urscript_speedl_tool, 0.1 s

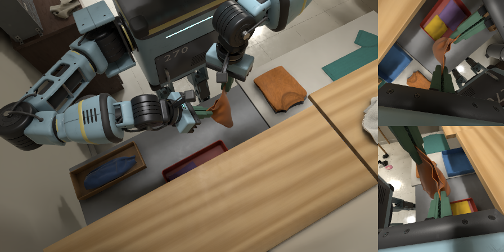R 18 639 299, 72 64 27, 43 -10 -90, 3. L 74 588 358, 1 99 -12, -86 7 50, 3. Base. Camera 1045, -5 93 37, 100 6 0

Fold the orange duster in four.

speedl(in_tool([-0.033, 0.000, -0.029, 0.03, -0.14, -0.07]), a=5) # right
rq_move(247) # right
speedl(in_tool([0.019, 0.008, 0.024, -0.02, 0.23, 0.33]), a=5) # left
rq_move(247) # left
set_base([0.000, 0.000, 0.00])
